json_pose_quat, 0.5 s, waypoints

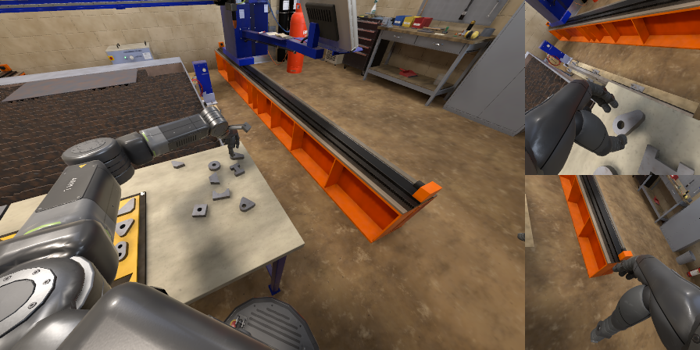R 333 -400 1062, 0 0 -100, 100 0 0, 96, tips 15 -12 123, 21 106 124, 4 106 125, -13 107 122, -28 104 102. L 613 362 906, 0 0 -100, -97 -23 0, 46, tips 15 -16 124, 24 -77 126, 6 -78 125, -10 -41 66, -21 -39 60. Base. Head 20 45. Camera 84 28 1392, 64 24 -73, 34 -94 -1
{"right": {"position": [0.333, -0.400, 1.062], "rotation": [0.002, -0.707, -0.707, 0.000], "gripper": 0.096, "thumb": [0.015, -0.012, 0.123], "index": [0.021, 0.106, 0.124], "middle": [0.004, 0.106, 0.125], "ring": [-0.013, 0.107, 0.122], "little": [-0.028, 0.104, 0.102]}, "left": {"position": [0.613, 0.362, 0.906], "rotation": [0.002, 0.785, -0.619, -0.001], "gripper": 0.046, "thumb": [0.015, -0.016, 0.124], "index": [0.024, -0.077, 0.126], "middle": [0.006, -0.078, 0.125], "ring": [-0.010, -0.041, 0.066], "little": [-0.021, -0.039, 0.060]}, "base": [0.000, 0.000, 0.000], "head": [0.350, 0.784]}

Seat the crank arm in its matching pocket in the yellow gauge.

{"left": {"position": [0.613, 0.361, 0.879], "rotation": [0.002, 0.782, -0.623, -0.001], "index": [0.024, -0.078, 0.126]}}
